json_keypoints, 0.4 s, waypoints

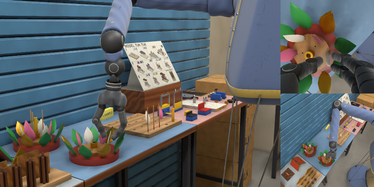R 620 6 79, 10 1 -99, -99 -13 -10, 19, tips 0 -21 176, 15 20 178, -15 20 178. Base. Camera 274 1370 503, 16 -97 -19, -99 -16 -1
{"arm": {"points": [608.1, 4.4, 197.9, 639.5, 8.4, 80.6, 601.5, 3.4, 76.6], "thumb": [0.0, -21.4, 176.5], "index": [15.2, 19.8, 178.2], "middle": [-15.2, 19.6, 178.0]}, "base": [0.0, 0.0, 0.000]}

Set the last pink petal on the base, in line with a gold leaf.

{"arm": {"points": [597.0, -17.0, 240.5, 628.6, -12.9, 122.9, 586.8, -17.7, 119.1], "thumb": [0.0, -23.4, 176.5], "index": [15.2, 21.8, 178.2], "middle": [-15.2, 21.6, 178.0]}}
